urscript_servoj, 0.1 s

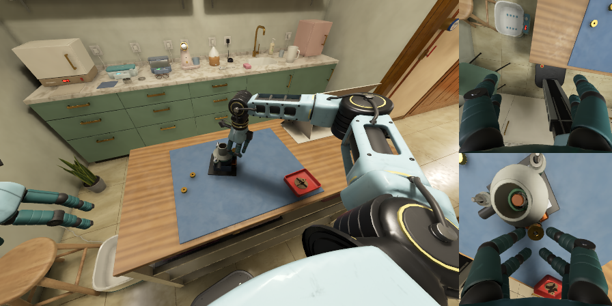R joints 95 56 -103 94 -88 81 -82, 505 -286 115, 0 0 -100, 50 -87 0, 30, tips 17 -22 131, 19 24 131, -19 13 128, -19 -14 129. L joints 130 63 -104 126 -62 98 -27, 352 213 296, 0 0 -100, 0 -100 0, 112, tips 19 66 131, 19 -66 131, -19 -66 131, -19 66 131. Torso joints 744. Base. Head -28 47. Camera 124 -38 584, 60 -33 -73, -47 -88 0
servoj([1.6619, 0.9749, -1.7965, 1.6421, -1.5342, 1.4132, -1.4329]) # right
rq_move(187) # right
set_thumb([0.017, -0.022, 0.131]) # right
set_index([0.019, 0.024, 0.131]) # right
set_middle([-0.019, 0.013, 0.128]) # right
set_ring([-0.019, -0.014, 0.129]) # right
servoj([2.2766, 1.0960, -1.8163, 2.1939, -1.0892, 1.7019, -0.4798]) # left
rq_move(0) # left
set_thumb([0.019, 0.066, 0.131]) # left
set_index([0.019, -0.066, 0.131]) # left
set_middle([-0.019, -0.066, 0.131]) # left
set_ring([-0.019, 0.066, 0.131]) # left
set_torso([0.744])
set_base([0.000, 0.000, 0.0000])
set_head([-0.4941, 0.8121])

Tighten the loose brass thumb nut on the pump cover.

servoj([1.6507, 0.9747, -1.7845, 1.6215, -1.5358, 1.4171, -1.7401]) # right
rq_move(188) # right
set_thumb([0.018, -0.023, 0.131]) # right
set_index([0.019, 0.023, 0.131]) # right
set_middle([-0.019, 0.020, 0.131]) # right
set_ring([-0.019, -0.021, 0.130]) # right
set_head([-0.4914, 0.8123])
